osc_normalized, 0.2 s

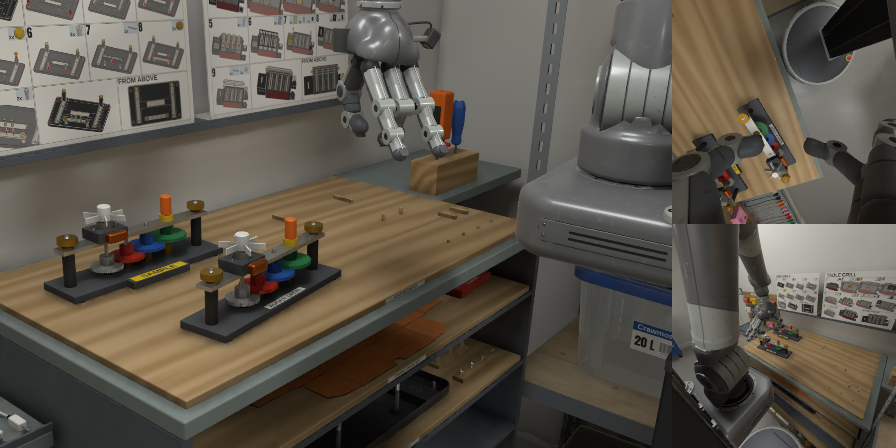R 388 137 1138, 0 1 -100, -88 47 1, 47, tips 0 -37 158, 30 121 160, 0 34 160, -30 122 160. Base. Camera -183 1071 1375, 53 -79 -32, -82 -57 4

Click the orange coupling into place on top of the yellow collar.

[-0.023, -0.011, -0.007, -0.009, -0.006, 0.000, 0.38, 0.000, 0.000, 0.000, 0.000, 0.000, 0.000, 0.000, 0.000, 0.000, 0.000, 0.000, 0.000, 0.000, 0.000, 0.000]
